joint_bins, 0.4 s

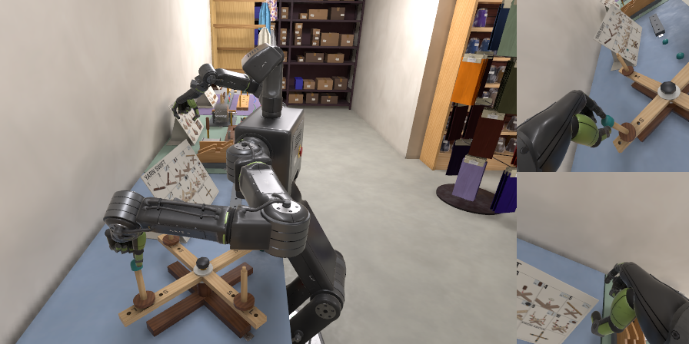R joints 115 65 -89 117 -99 82 -128, 461 -263 376, 1 1 -100, 100 0 1, 39, tips 15 10 115, 15 84 115, 6 43 74, -10 41 66, -21 39 60. L joints 90 124 -85 115 124 -73 -58, 226 474 251, 1 -1 -100, -71 71 -1, 6, tips 15 -35 124, 14 -69 127, 7 -43 74, -10 -40 66, -21 -39 59. Torso joints 460. Base. Camera -212 1007 772, 24 -88 -42, -96 -27 1

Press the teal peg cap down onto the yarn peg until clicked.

128 128 128 128 128 128 128 104 128 128 128 128 128 128 128 128 128 128 128 128 128 128 128 128 128 131 128 129 126 130 5 128 128 128 129 136 126 128 128 128 128 128 128 128 128 128 128 128 128 128
